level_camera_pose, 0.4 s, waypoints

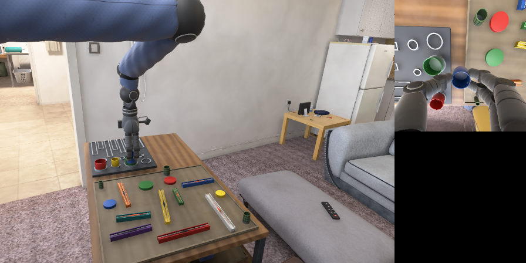R -262 504 1021, -1 100 -1, 37 -1 -93, 31, tips 0 -28 176, 15 26 178, -15 26 178. Base. Camera 616, 2 35 94, 100 -5 0
R435626505499600499537499407031t500500500i500500500m500500500 B500500500

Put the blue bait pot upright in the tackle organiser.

R444630527499600499557500418017t500511497i500492498m500491498
